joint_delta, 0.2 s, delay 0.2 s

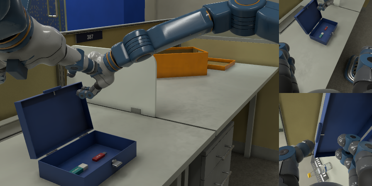R joints 13 67 44 74 55 -32 70, 753 -18 249, 83 21 -52, -49 -20 -85, 38, tips 0 -31 116, 15 30 117, -15 30 117. L joints 32 20 -2 87 43 74 -21, 496 337 389, 41 -73 -54, -87 -50 2, 115, tips 0 72 116, 15 -71 117, -15 -71 117. Torso joints 178. Camera 114 666 491, 51 -81 -29, -85 -53 0

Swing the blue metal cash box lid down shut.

R478544509436488497530501t500500500i500500500m500500500 L500501500499500501500500
